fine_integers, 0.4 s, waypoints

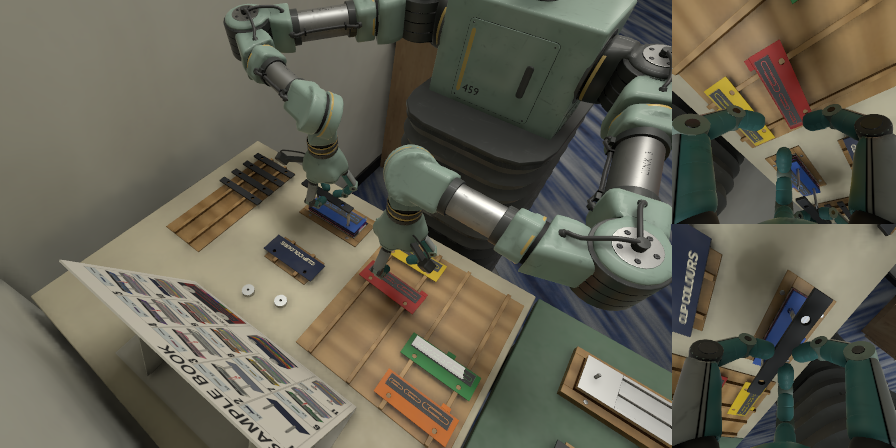R 374 -194 81, -11 -1 -99, -99 -4 11, 20, tips 0 -20 133, 14 10 131, -14 10 131. L 423 20 86, -4 0 -100, 100 4 -4, 44, tips 0 30 133, 26 -15 133, -26 -15 133. Base. Camera 820 204 708, -49 -41 -77, -65 76 1
37416,-19437,8130,22018,-21182,-1136,1995,0,-1965,13251,1388,1027,13113,-1366,1012,13146,42279,2022,8613,-21638,-22441,460,4405,0,2997,13287,2609,-1510,13287,-2598,-1491,13258,0,0,0

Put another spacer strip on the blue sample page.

36728,-18166,7142,22044,-21207,-1202,515,0,-1494,13024,1126,706,12974,-1082,656,12968,46439,12812,8392,-21573,-22343,557,4467,0,3004,13339,2598,-1497,13274,-2622,-1485,13247,-1,-3,0
